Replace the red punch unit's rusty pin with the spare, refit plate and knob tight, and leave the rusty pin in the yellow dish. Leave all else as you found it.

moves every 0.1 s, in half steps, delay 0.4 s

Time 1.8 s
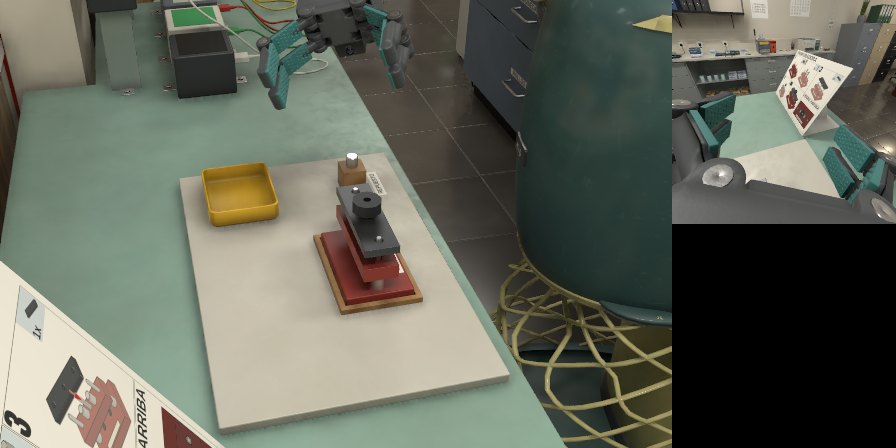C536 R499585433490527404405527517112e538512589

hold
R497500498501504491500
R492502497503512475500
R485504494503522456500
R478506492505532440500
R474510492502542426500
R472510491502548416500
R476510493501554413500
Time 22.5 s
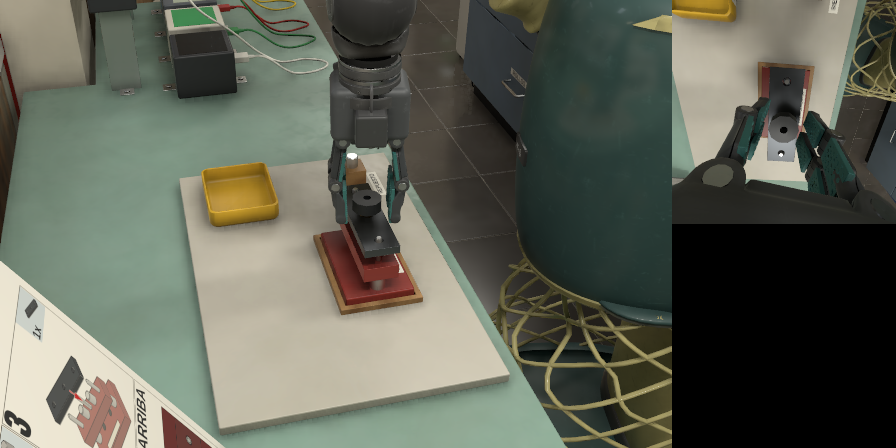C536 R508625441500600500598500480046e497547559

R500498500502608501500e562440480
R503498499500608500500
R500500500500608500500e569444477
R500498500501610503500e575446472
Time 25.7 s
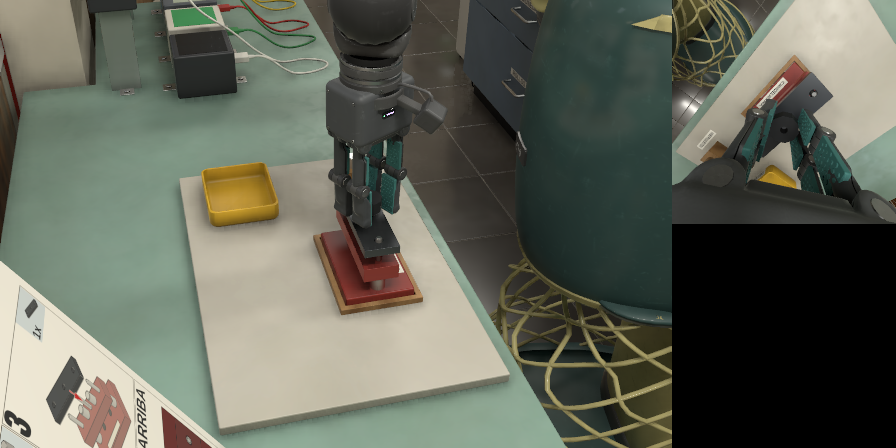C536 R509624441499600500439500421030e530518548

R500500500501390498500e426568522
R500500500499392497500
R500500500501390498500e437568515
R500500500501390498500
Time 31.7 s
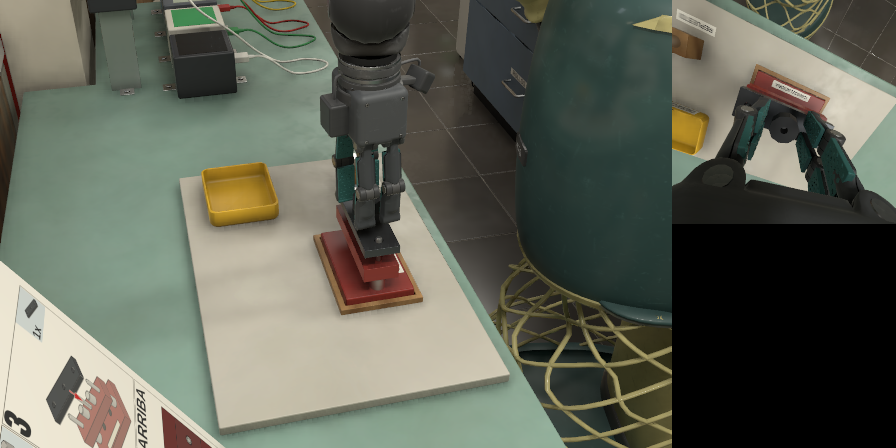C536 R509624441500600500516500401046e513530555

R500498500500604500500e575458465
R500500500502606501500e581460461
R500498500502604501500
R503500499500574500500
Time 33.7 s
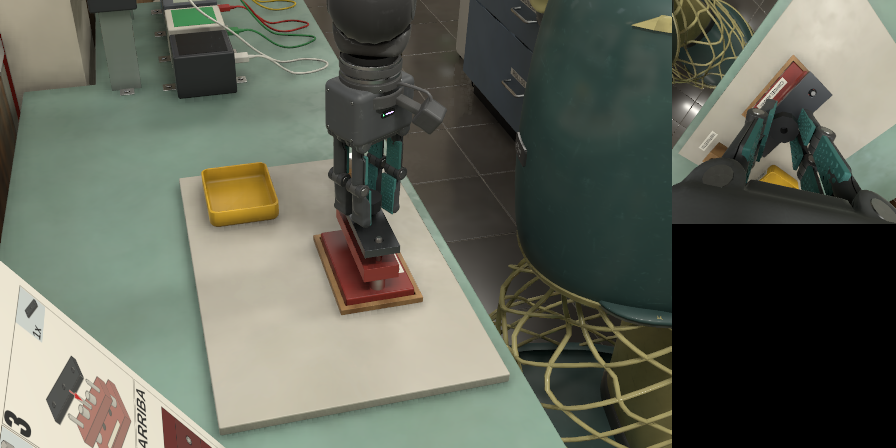C536 R509624441499600500438500422029e531517548

R500498500499392497500
R500498500501392496500e430568520
R500498500501392498500e435570516
R500496500501390498500
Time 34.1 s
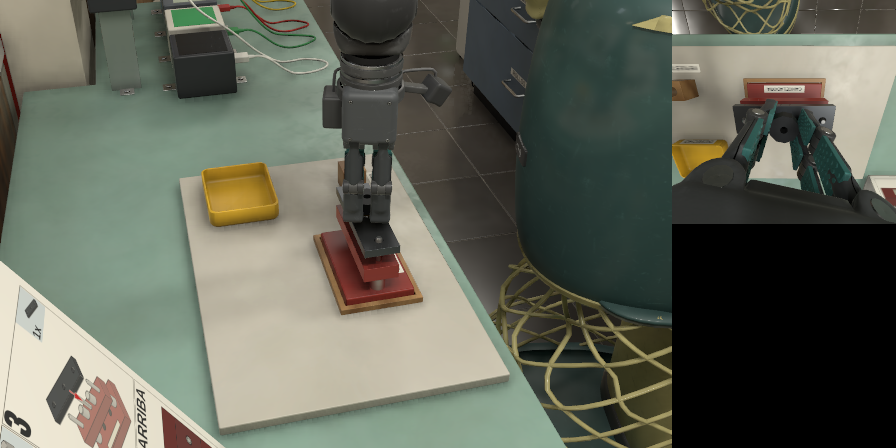C536 R509624441499600500514500401029e514529555

R500496500501392498500e448564508
R500496500499390497500e449566506
R500496500499392497500e453564504
R503496499498392499500e460562502
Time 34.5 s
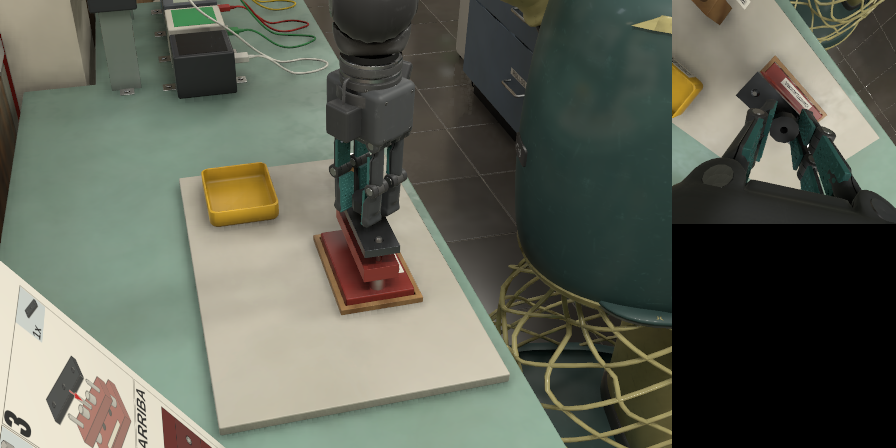C536 R509624441500600500582500442029e501543558

R500496500498392499500e463562501
R500494500499390497500e465562498
R500494500499390497500e468560497
R501494498499390497500e472558495
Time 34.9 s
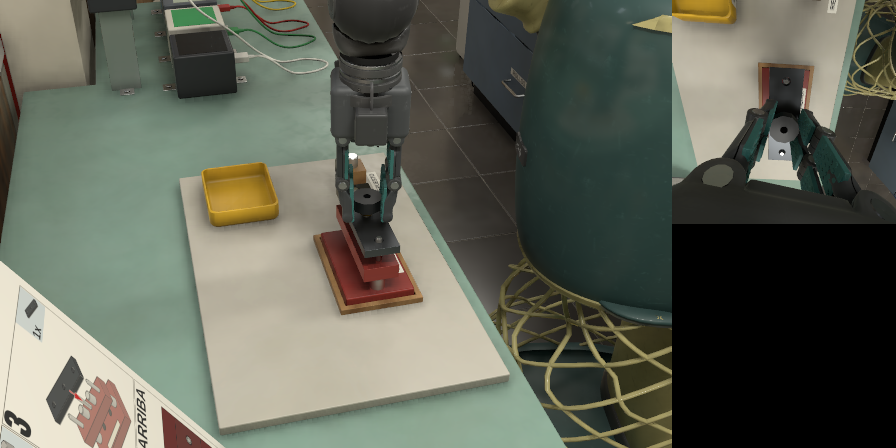C536 R508624441499600500598501519029e491556559

R503494499501392498500e476556493
R502494501501392498500
R500494500501392498500e480550491
R500494500501390498500e481552489
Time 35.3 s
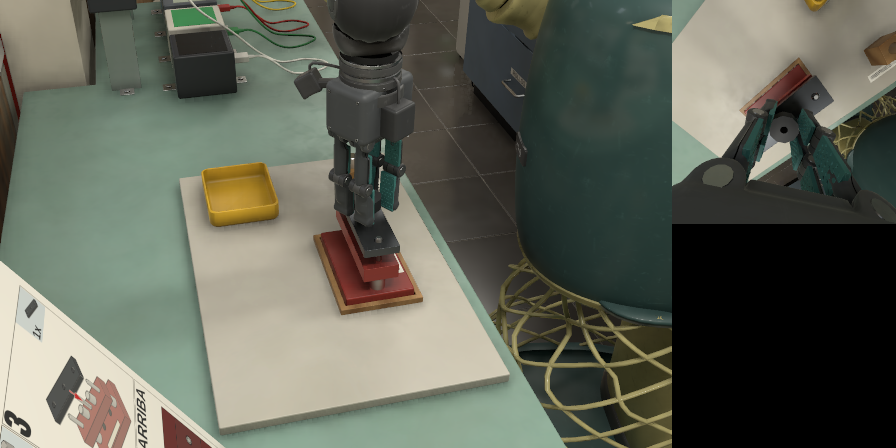C536 R508624441499600500552500585029e484569559

R500492500501392498500e484548489
R500492500501392498500e487544486
R500492500501392498500e489540488
R501500498500394500500e490542486
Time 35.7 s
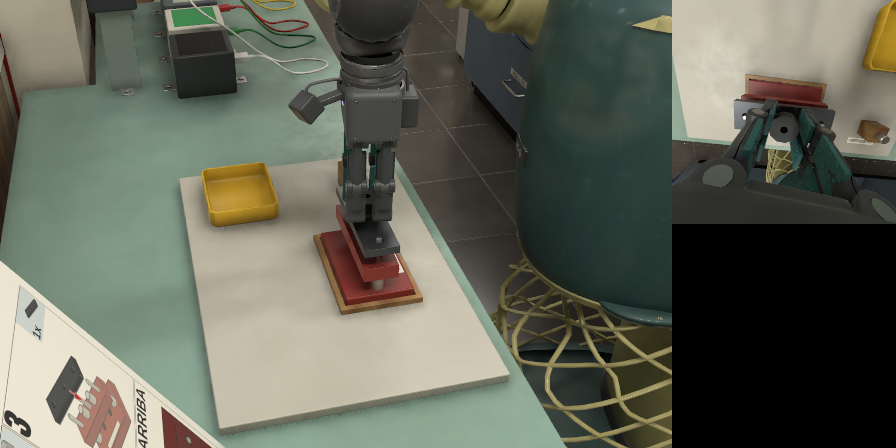C536 R508624441499600500474500597029e480581557

R501502498500422500500
R502502501500464500500
R502498501500492500500
hold
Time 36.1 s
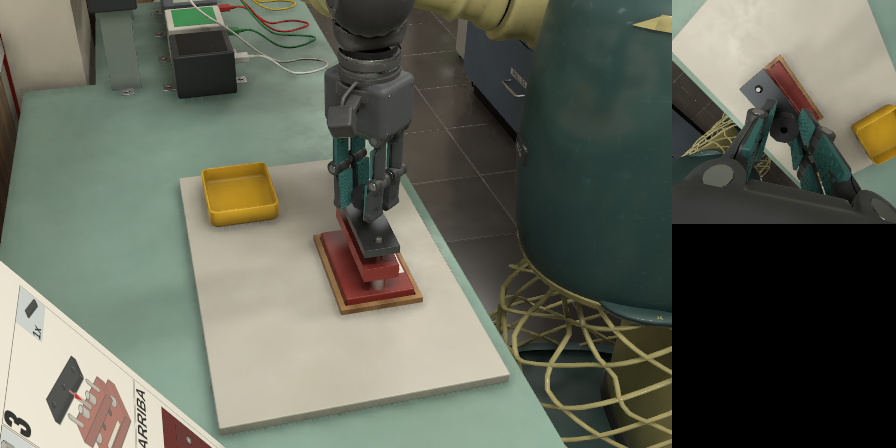C536 R508623441500600500413500549029e477590555

hold
R501488498e504482501
R501470496500502500500e514448505
R501464481500520500500e531406497
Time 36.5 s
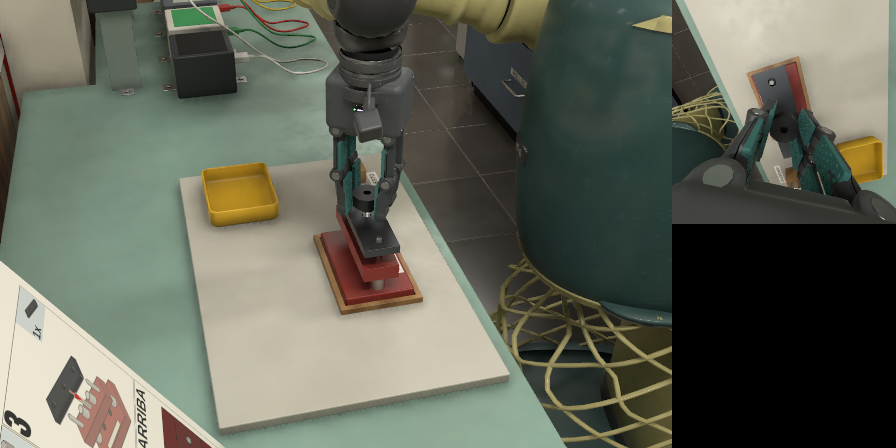C536 R508623441500600500406500535029e477591554

R498472457500546500500e541398480
R496484439500564500500e537428457
R496494432500570500500e529456444
R496498432499570502500e526468441
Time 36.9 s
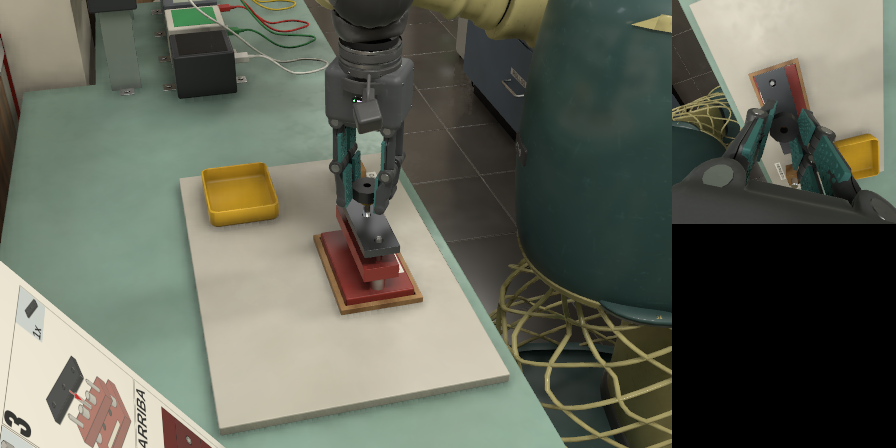C536 R508618439500600500408500540029e480580555

R499500431499570502500e528470442
R498502433499570502500e531472441
R496504432499572502500e532476439
R498520436499568502500e528486442
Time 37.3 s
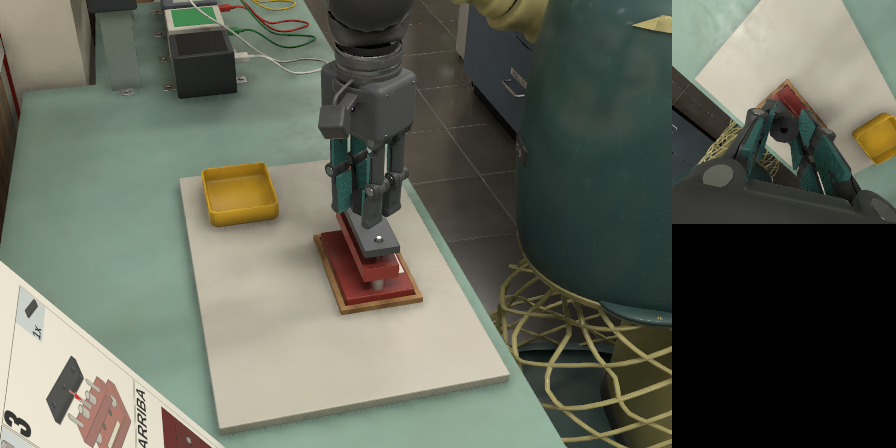C536 R507616426501600501439500579029e487568543

R498544440499562502500e520500446
R498572457499544502500e506518460
R501596481499520502500e489534480
R502596497e482538495
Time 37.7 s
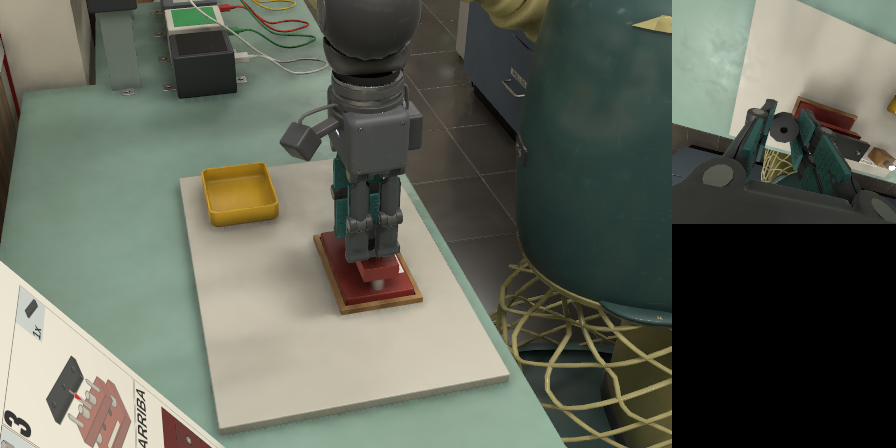C536 R507618411500600501486499599029e494563531

R502582501498500499500e483534496
R502560501e488526496
R502540501500500500522e494518498
R502522501
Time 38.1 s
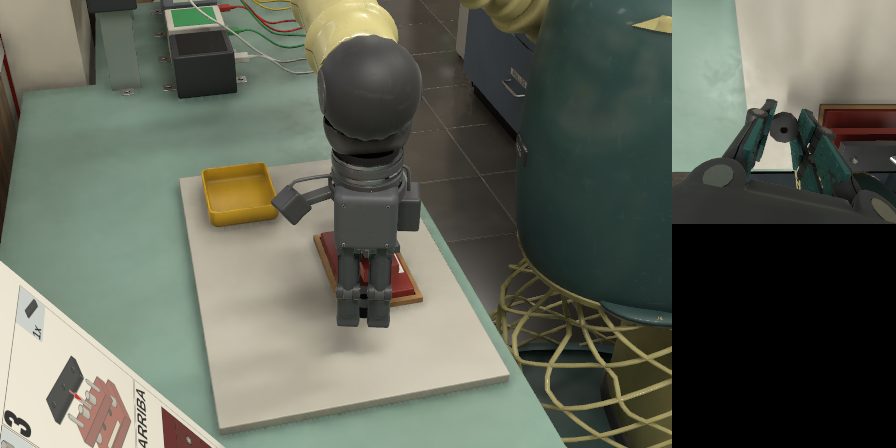C536 R507636406500600500506500600029e493569525

hold
hold
hold
hold
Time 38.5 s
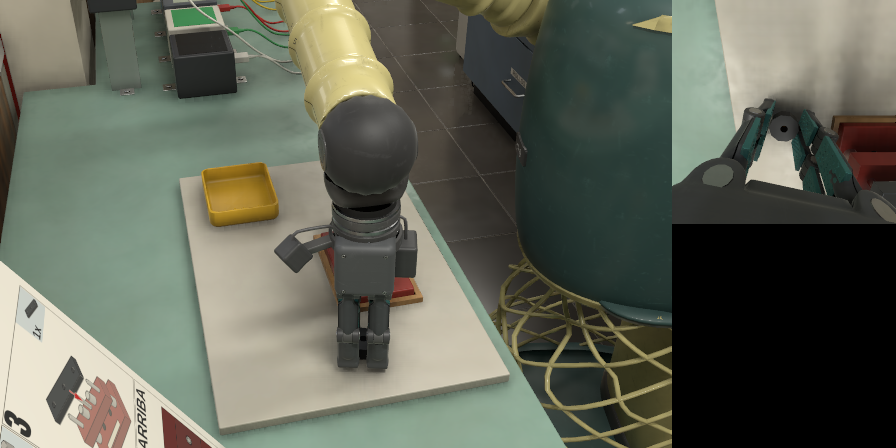C536 R507646406500600500506500600052e491573524

R500482500
R500462500
R500442500e508478506
R500430500e509474504
R500426500e512470504
R501424503500502500500e515468506
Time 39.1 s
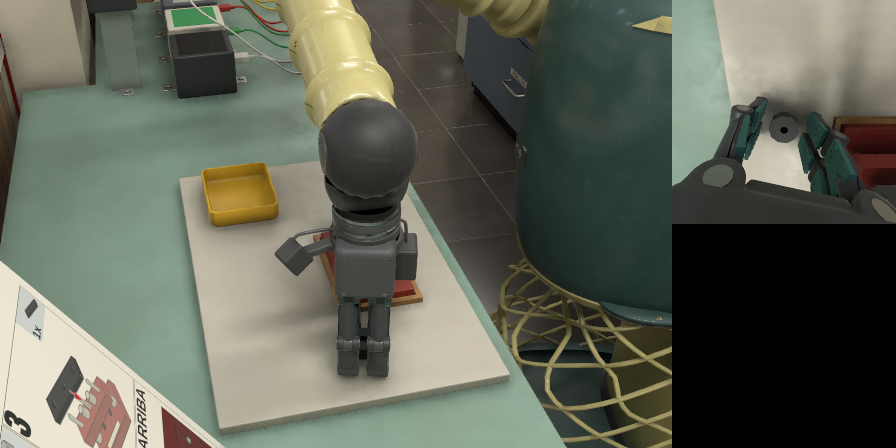C536 R507643406500600500506500600052e492571524

R501428516500516500500e515462517
R501434530500532500509e514454532
R501454547500550500500e510452548
R504478558500562500500e507456556
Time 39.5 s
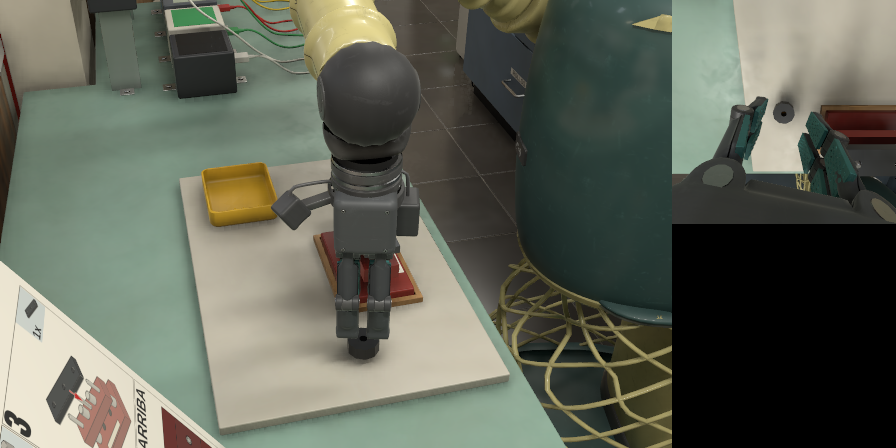C536 R507628406500600500506500600052e495565526

R502492564500566500500e508456562
R503498566501566498500e511458561
R505498564501566498500e515456559
R503498563503566499500e518456559
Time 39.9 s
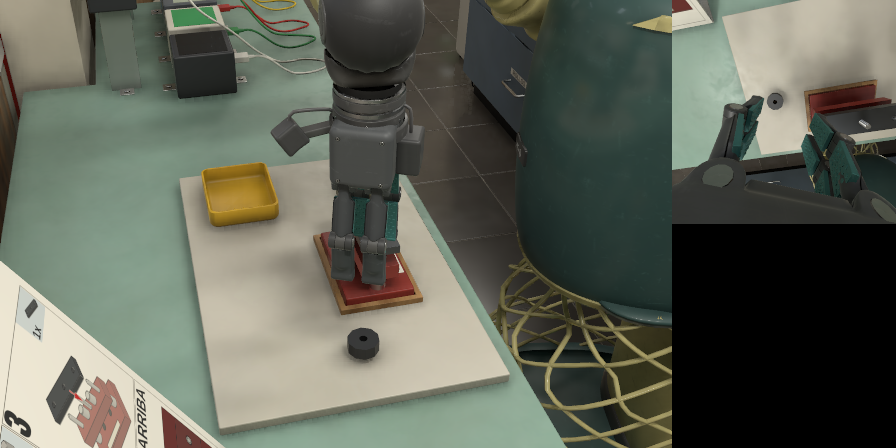C536 R507617413500600500534500594061e497555535

R502500564503568499500e521456558
R503502563500564500500e525458556
R501506552500552500500e521466546
R502510536500536500500e514480529
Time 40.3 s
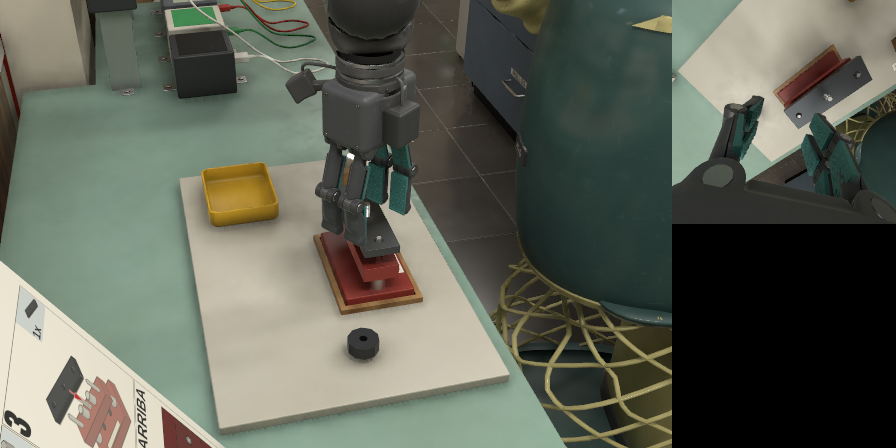C536 R508616427500600500575500566061e500545549

R501510516503520499500
R501504506
R500500500500500500500
hold
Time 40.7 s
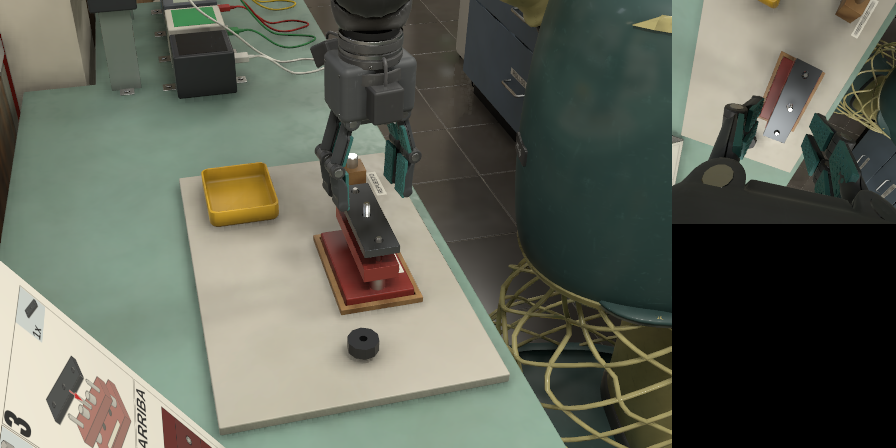C536 R508617439500600499596500529061e505538559

hold
R500520500500500500495
R500540500
R500548500
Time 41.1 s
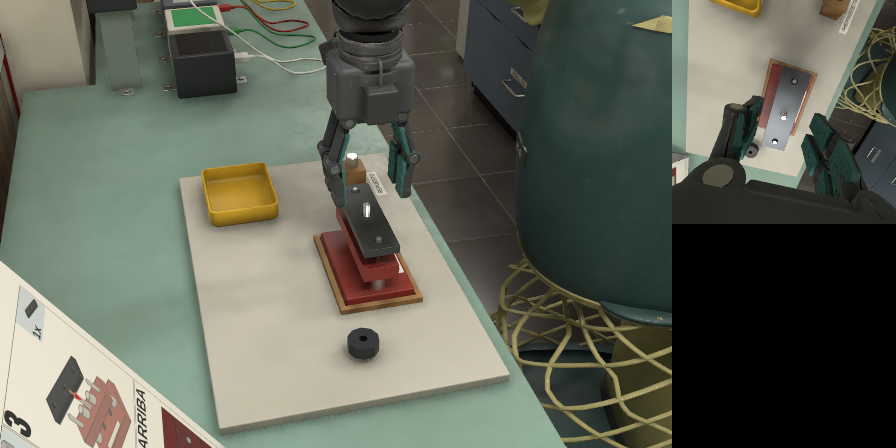C536 R509618441500600500597500523061e505538559

R500542500e486516493
R500524500
R500510500
hold
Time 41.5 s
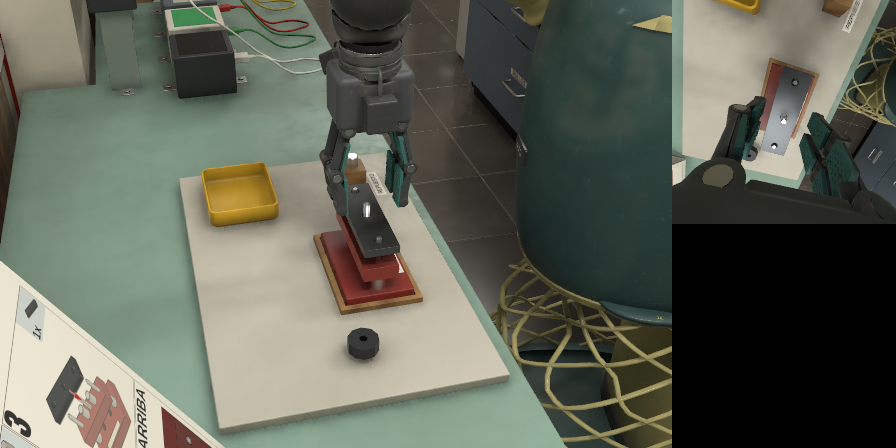C536 R508624441500600500597500523055e504539558

R503498499500500500460
R500498500500500500460
R500500500500500500460
R500500500500500500490
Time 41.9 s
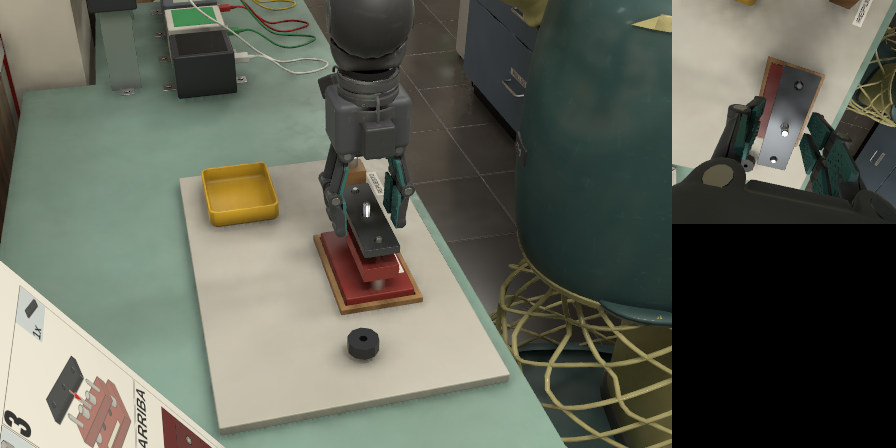C536 R508628441500600500597500523056e502541557

R500500500500500500490
R500500500500500500490
hold
hold
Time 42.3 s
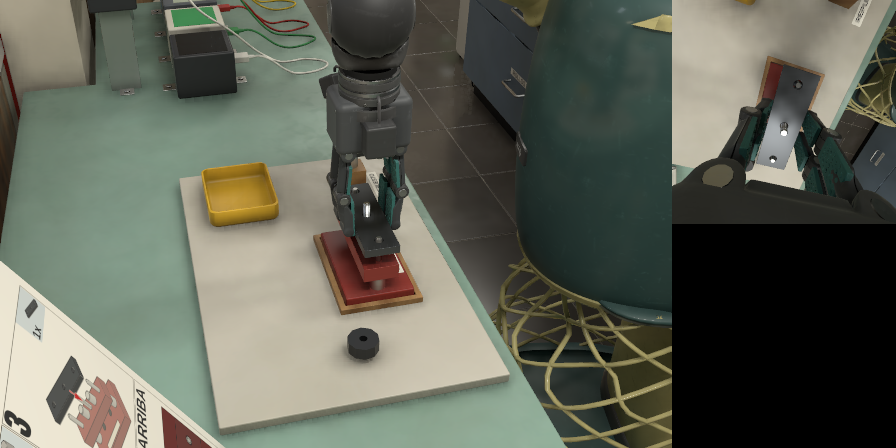C536 R508628441500600500597500523040e503541557

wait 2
R500484500
R498464499
R494448498
R482446495e507494505
R449462486e493510495
R417484479e481524485
R402496476e476530479
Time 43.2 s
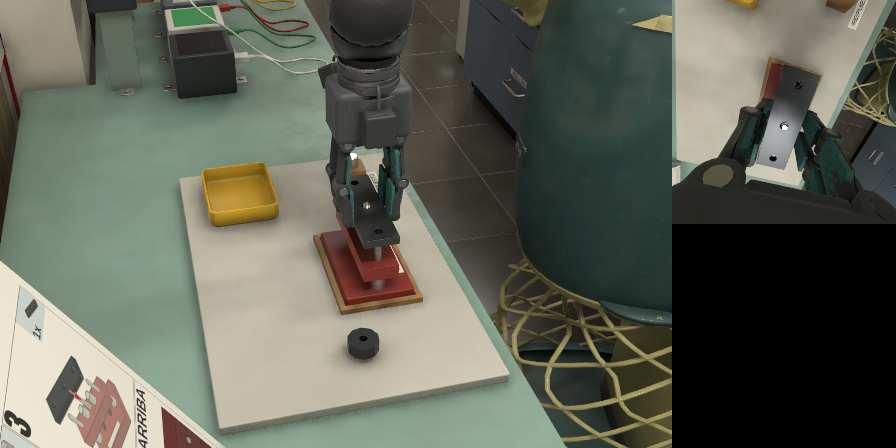C536 R508622441500600500597500523040e504539558

R405506476e478532475
R425536482e475536476
R446566487e475540480
R471586492e475538483
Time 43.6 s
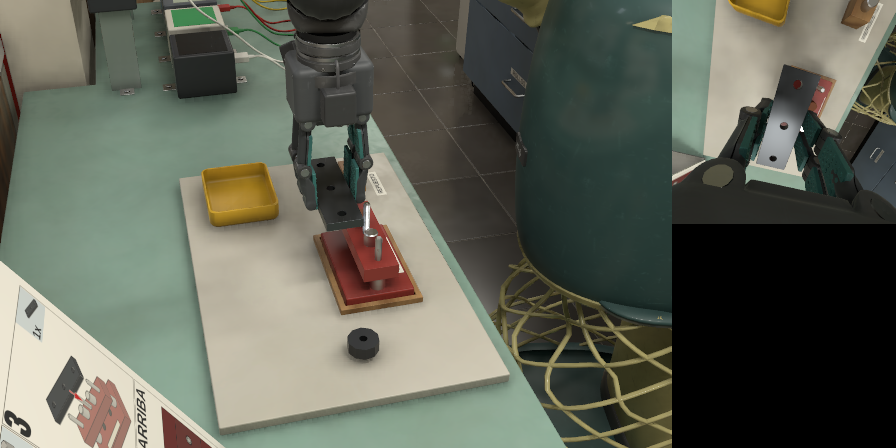C536 R493617437501600500597499523040e501543556

R494592498e479534488
R504580501e484526491
R504564501e486524493
R500540500
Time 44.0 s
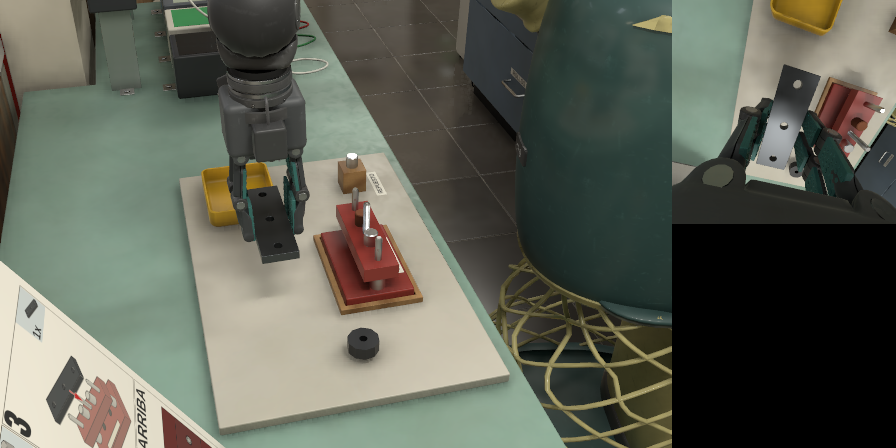C536 R480630434501600500597499523040e496551551

R502528501500500500516
R502514501
hold
R500502500
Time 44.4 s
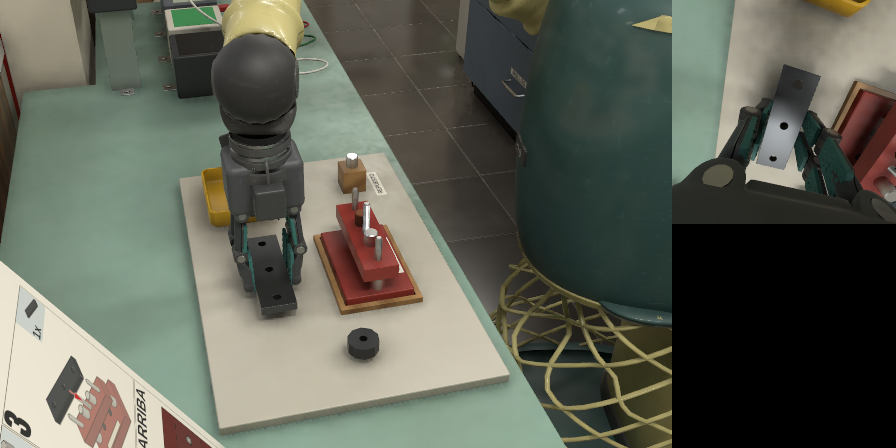C536 R480644434500600500597500523040e492557550

hold
hold
hold
R500482500
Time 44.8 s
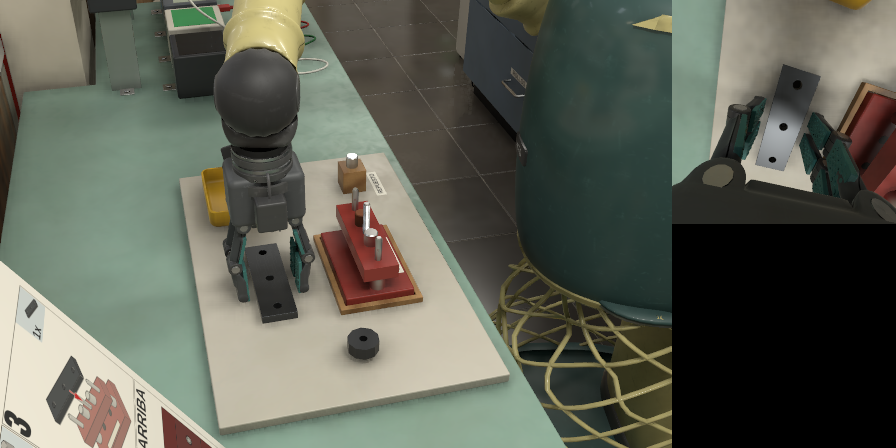C536 R480646434500600500597500523056e492557550

R500460500
R500440500e512480508
R501430498e512480508
R500424500e514476507
R503422499e518472505
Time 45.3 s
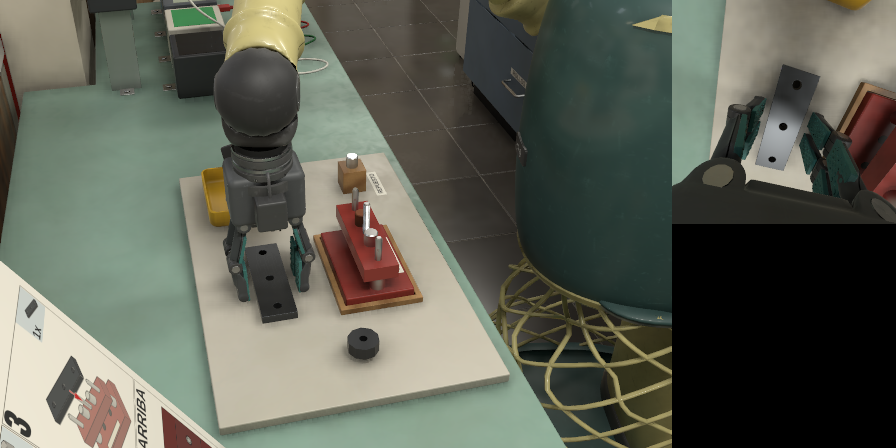C536 R480644434500600500597500523056e493555550

R517424504e522468508
R533432508500500500489e524466511
R563454514e524464519
R586480520e524466521
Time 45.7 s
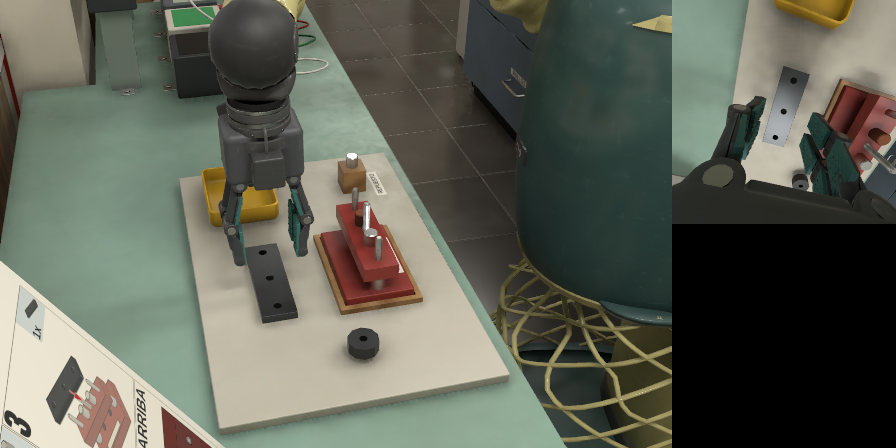C536 R480628434500600500597500523056e497550552

R596494523e524468521
R589500523e519474518
R566508517
R541514511
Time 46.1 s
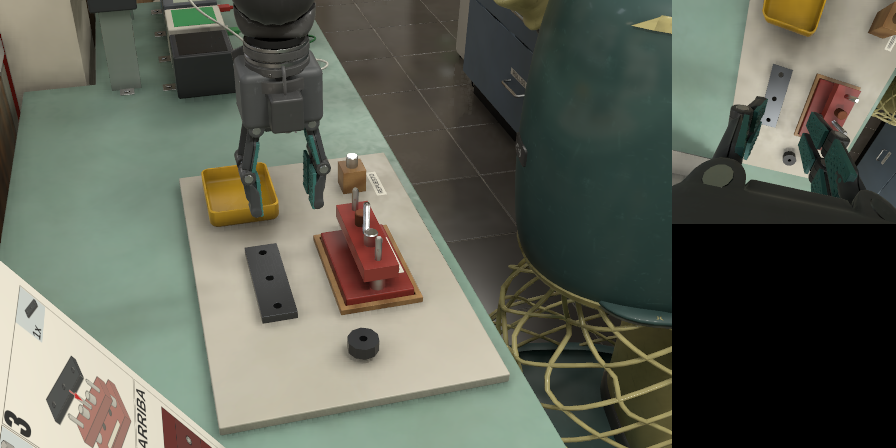C536 R491617436500600500597500523045e502542556

R518512505
hold
hold
hold
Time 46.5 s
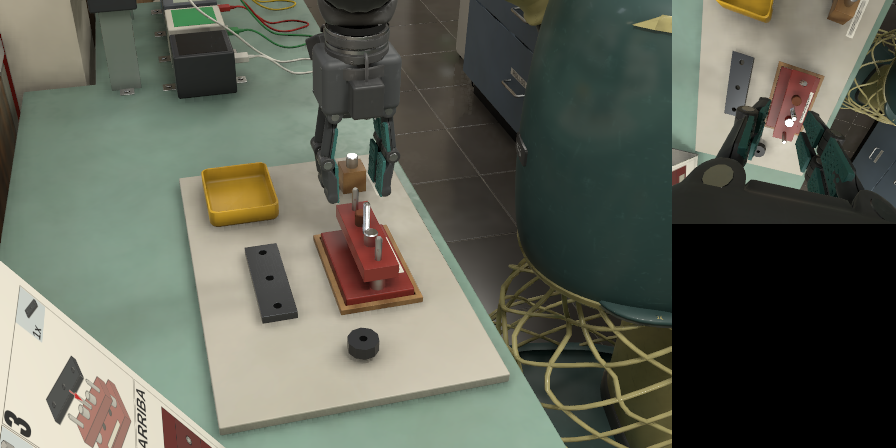C536 R507617440499600500597501523045e505537559

R497510515500500500487
R494522530
R493538527e485514519
R498550513e482520505
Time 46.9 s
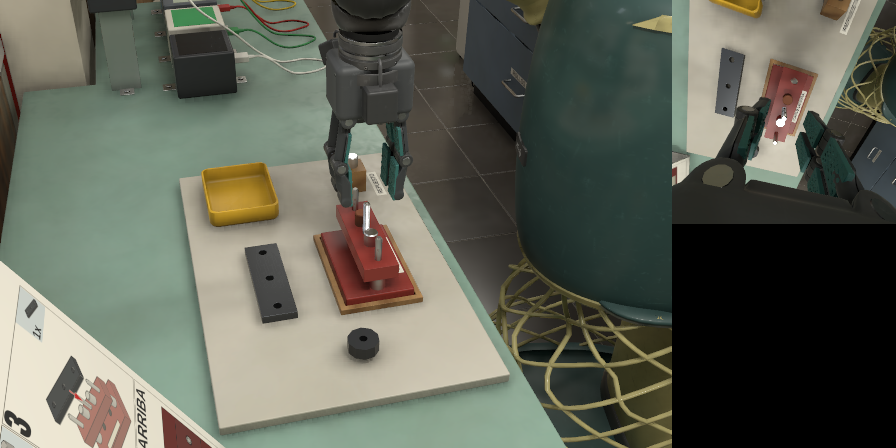C536 R508618441500600500597500523045e505538559

R501552503
R500542500
R500524500
hold
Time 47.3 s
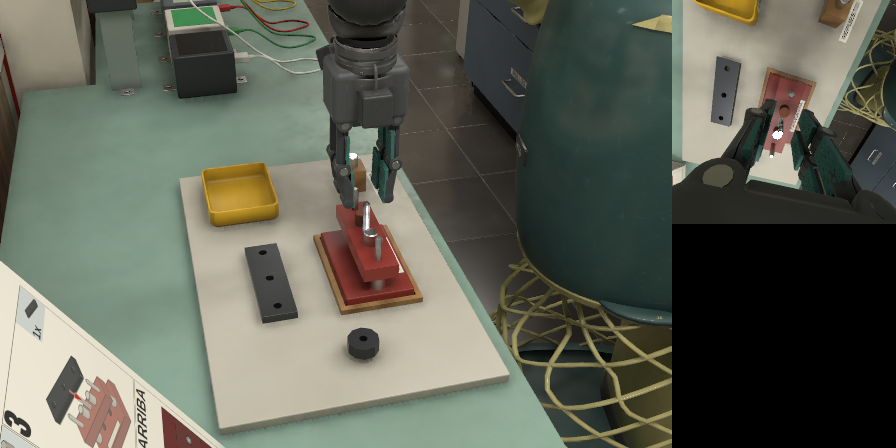C536 R507624446500600500597500523032e503540562

hold
R502498501500500500468
hold
hold
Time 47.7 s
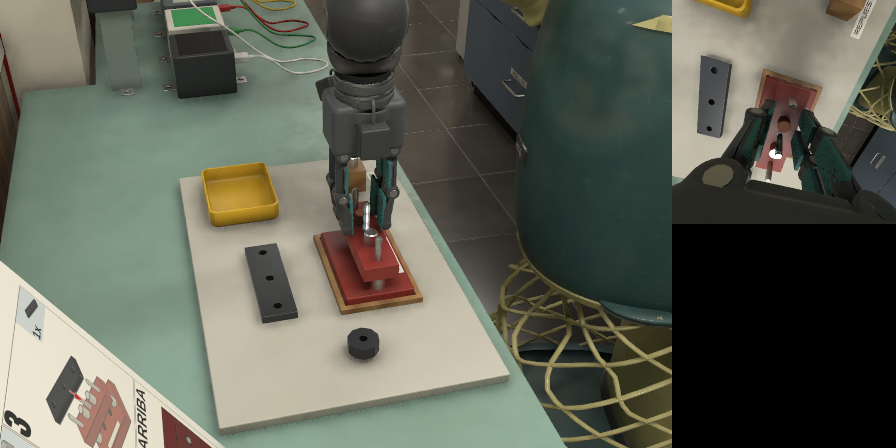C536 R507632445500600500597500523032e502541561

hold
hold
hold
R500480500
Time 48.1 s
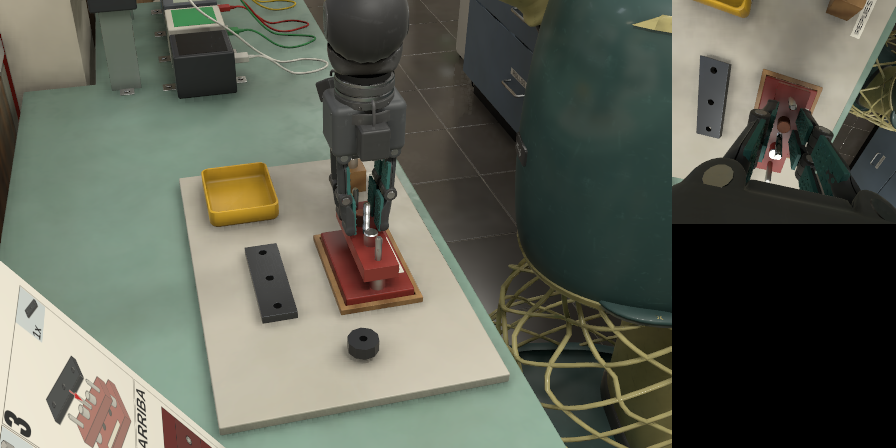C536 R507632446500600500597500523011e502541561

R500458500
R501438498e510486510
R498428499e511486512
R491426506500500500500
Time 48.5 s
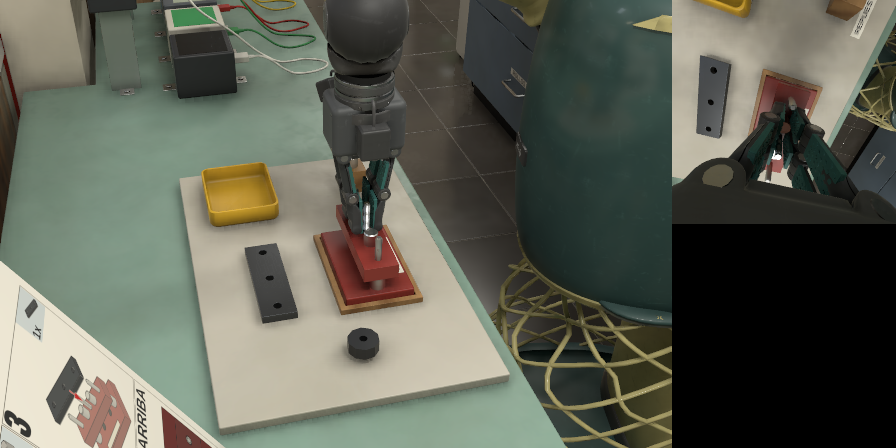C536 R507630446500600500597500523010e502541562

R483432517498500503500
R457456541493500510500
R435488562490500515500e501500583
R424512571488500518500e496512594
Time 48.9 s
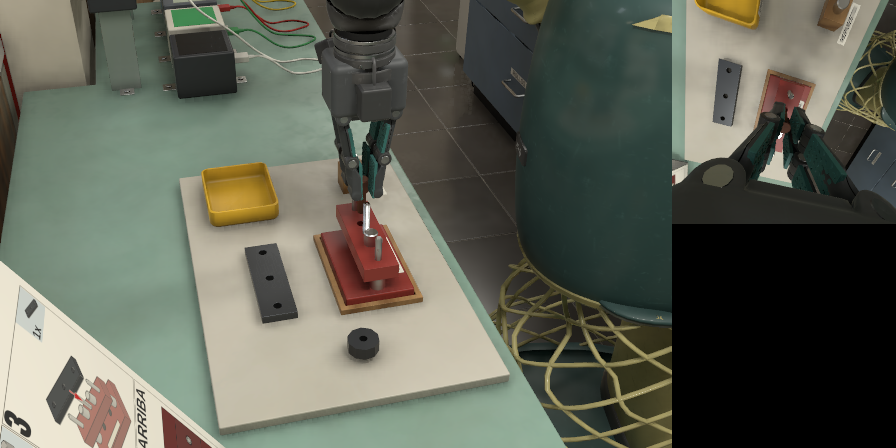C536 R507616446500600500597500523010e505537565

R425526570485500521500e500512595
R432538567484500523500e502514592
R434548564483500525500e503516587
R435552562484500523500e505518581
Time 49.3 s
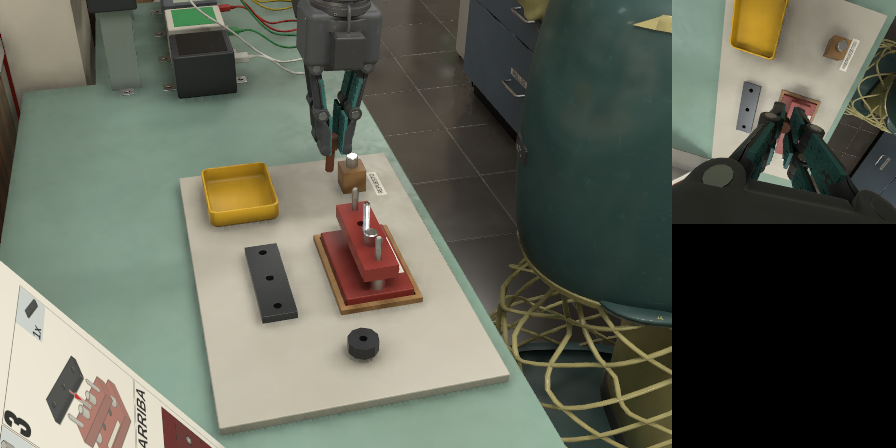C536 R494612458490599492597511523010e506536581

R441546557485500521500e504520571
R455536544489500519500e505518557
R470524530493500514500e504512537
R484512513e502504518
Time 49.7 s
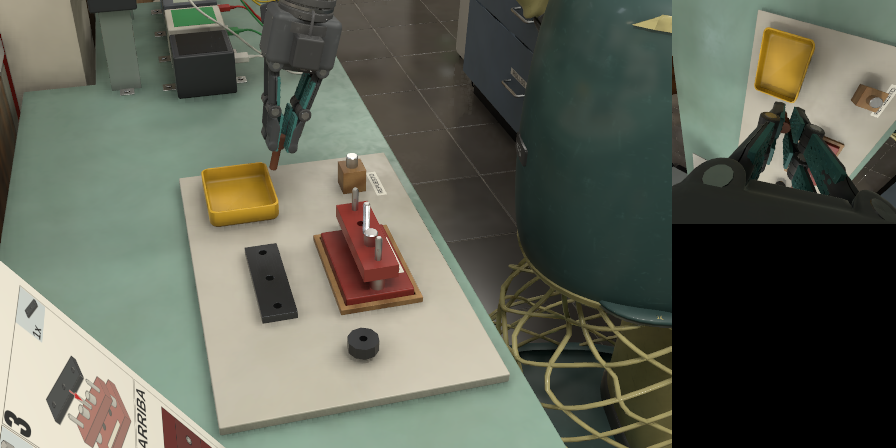C536 R480621472474595481593530520010e507540599

R495504504499500502500e501500506
hold
hold
R494512501
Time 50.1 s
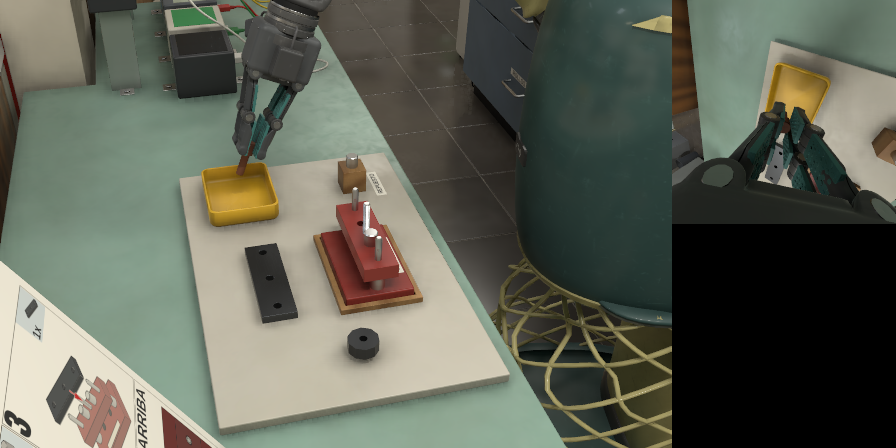C536 R472627479464590475590540518010e507543608

R486526503
R483540500
R486544495e480518486
R492538494e484516489
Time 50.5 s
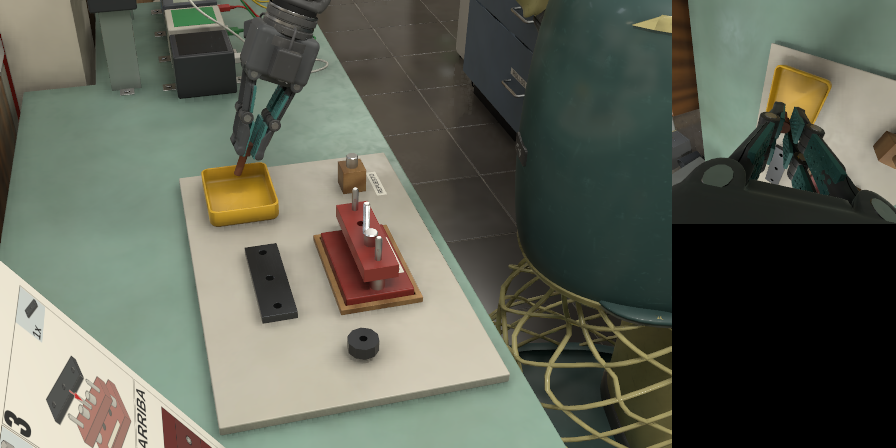C536 R472628479464590475590541518010e507543608

R495526497501500503520e488510492
R500512500e495504497
R500504500500500500500e498500499
hold
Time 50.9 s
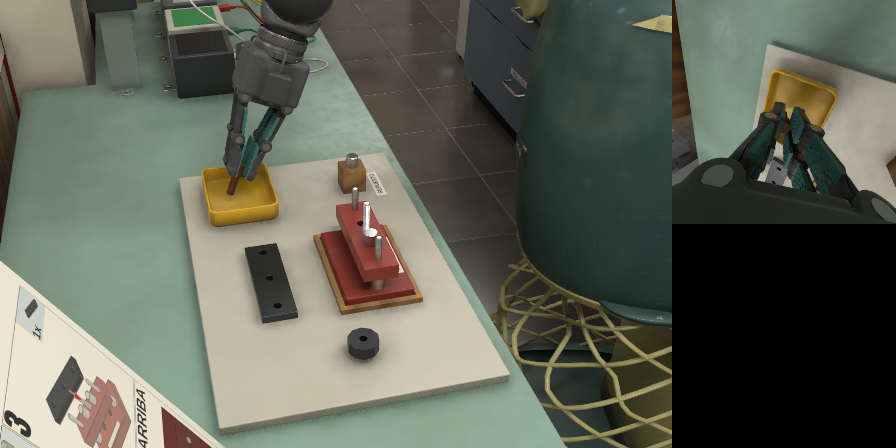C536 R468637479465590475590540518010e503547606

hold
hold
R508484503
R514468507
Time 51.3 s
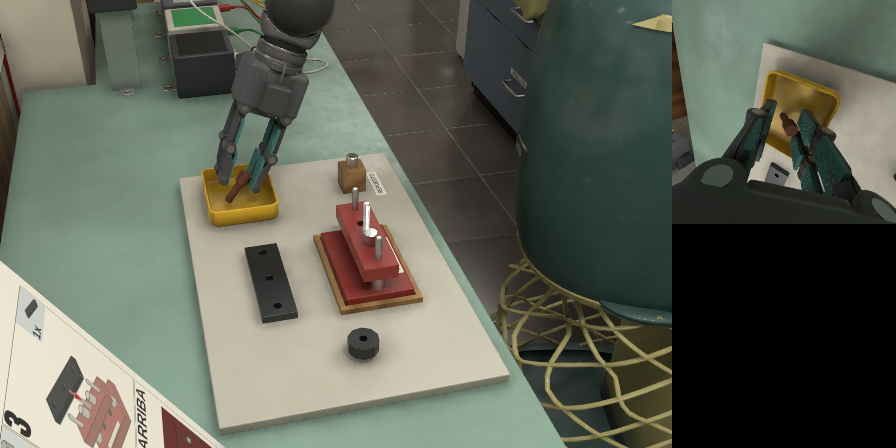C536 R468638479464590475589541518030e503547606

R524450514501500498500e524482521
R535442517503500495510e527480524
R553450515508500488500e524480514
R574464512515500479500e516482499
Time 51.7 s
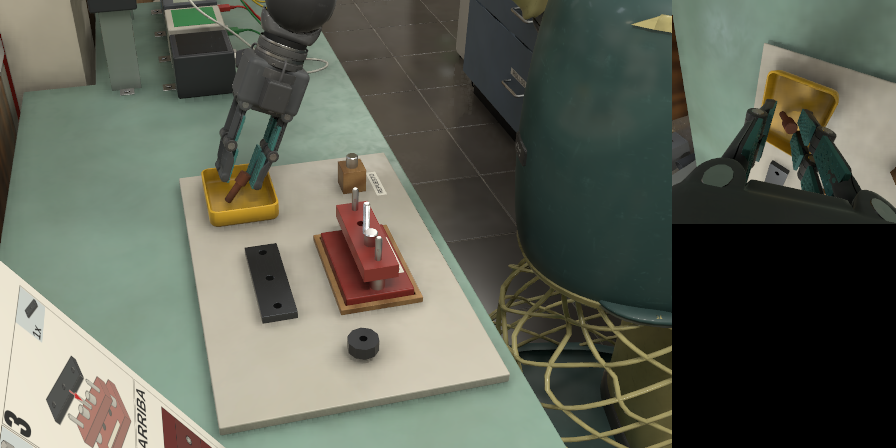C536 R470635479464590475589541518030e504545607

R588478510520500470500e507484483
R596486508523500467500e499486473
R594492509523500467500e494492469
R585496507522500469500e493496468
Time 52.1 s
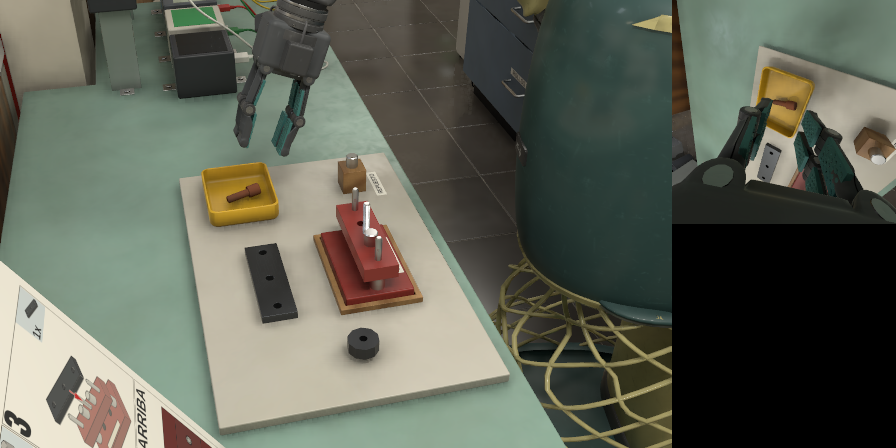C536 R481625483471594480592532520040e509541610

R563508504516500477500e489502473
R538518502510500485500
R516514501506500492500
hold
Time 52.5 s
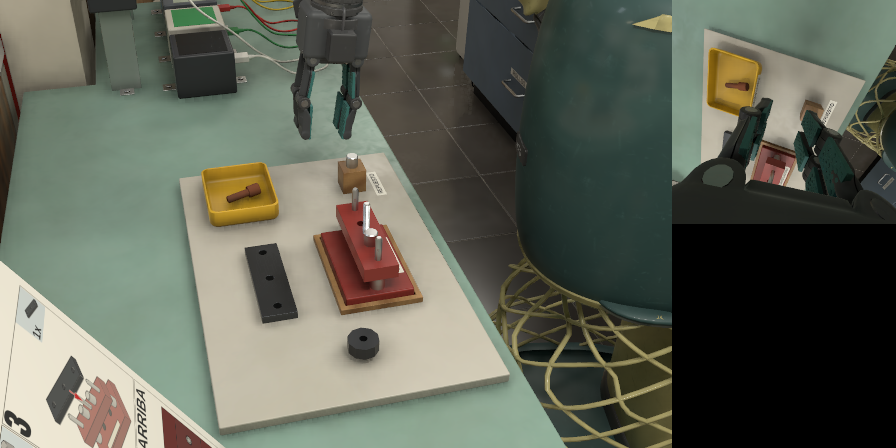C536 R500623485493600495597508523040e509539605

hold
hold
R501514503500500500492
R504528505
